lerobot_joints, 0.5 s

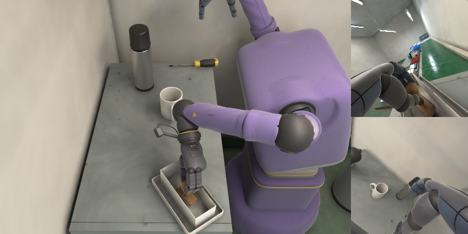R joints 165 1 -71 66 102 -115 70, 414 17 343, 0 0 -100, 100 0 0, 83, tips 17 -11 104, 26 92 107, 7 92 107. L joints -9 139 28 108 90 -113 150, 511 467 79, 9 37 -92, 39 -87 -31, 22, tips 17 -20 105, 26 -58 106, 7 -58 106. Torso joints 134. Camera 538 890 814, 1 -68 -74, -100 -1 0
{"right_j1.pos": 165.3, "right_j2.pos": 1.3, "right_j3.pos": -71.1, "right_j4.pos": 65.5, "right_j5.pos": 101.9, "right_j6.pos": -115.4, "right_j7.pos": 70.3, "right_grip.pos": 100, "right_thumb_x.pos": 16.7, "right_thumb_y.pos": -10.8, "right_thumb_z.pos": 104.2, "right_index_x.pos": 26.3, "right_index_y.pos": 91.7, "right_index_z.pos": 106.6, "right_middle_x.pos": 7.2, "right_middle_y.pos": 91.7, "right_middle_z.pos": 106.6, "left_j1.pos": -9.3, "left_j2.pos": 138.9, "left_j3.pos": 27.9, "left_j4.pos": 107.6, "left_j5.pos": 90.2, "left_j6.pos": -112.7, "left_j7.pos": 149.6, "left_grip.pos": 27, "left_thumb_x.pos": 17.4, "left_thumb_y.pos": -20.5, "left_thumb_z.pos": 105.4, "left_index_x.pos": 26.3, "left_index_y.pos": -58.1, "left_index_z.pos": 106.4, "left_middle_x.pos": 7.2, "left_middle_y.pos": -58.1, "left_middle_z.pos": 106.3, "t1.pos": 133.8}

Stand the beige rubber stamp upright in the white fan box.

{"right_j1.pos": 165.3, "right_j2.pos": 1.3, "right_j3.pos": -71.1, "right_j4.pos": 65.5, "right_j5.pos": 101.9, "right_j6.pos": -115.3, "right_j7.pos": 70.3, "right_grip.pos": 100, "right_thumb_x.pos": 16.7, "right_thumb_y.pos": -10.8, "right_thumb_z.pos": 104.2, "right_index_x.pos": 26.3, "right_index_y.pos": 91.7, "right_index_z.pos": 106.6, "right_middle_x.pos": 7.2, "right_middle_y.pos": 91.7, "right_middle_z.pos": 106.6, "left_j1.pos": -9.6, "left_j2.pos": 138.7, "left_j3.pos": 27.7, "left_j4.pos": 108.1, "left_j5.pos": 90.0, "left_j6.pos": -112.3, "left_j7.pos": 150.4, "left_grip.pos": 10, "left_thumb_x.pos": 16.4, "left_thumb_y.pos": -20.5, "left_thumb_z.pos": 105.4, "left_index_x.pos": 26.3, "left_index_y.pos": -57.1, "left_index_z.pos": 106.3, "left_middle_x.pos": 7.2, "left_middle_y.pos": -57.1, "left_middle_z.pos": 106.3, "t1.pos": 133.9}
